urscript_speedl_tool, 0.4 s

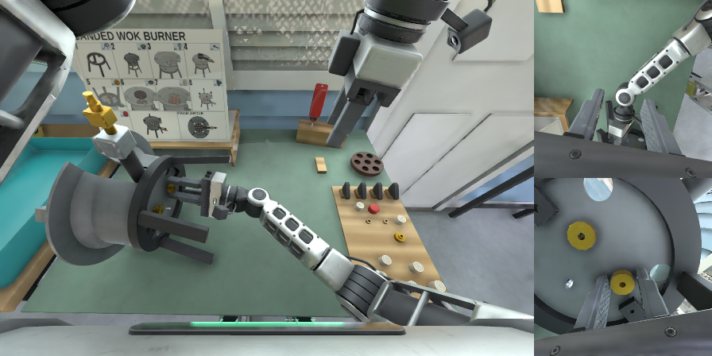R -229 360 250, -98 -19 9, 21 -90 38, 32. L 108 172 235, -13 99 3, -22 0 -98, 44. Base. Head 0 52. Camera 497, 0 79 62, 100 0 0

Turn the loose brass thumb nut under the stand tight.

speedl(in_tool([-0.001, 0.000, 0.000, 0.01, 0.01, 1.28]), a=5) # right
rq_move(247) # right
speedl(in_tool([0.000, 0.000, 0.000, 0.00, 0.00, 0.00]), a=5) # left
rq_move(153) # left
set_base([0.000, 0.000, 0.000])
set_head([0.00, 0.00])
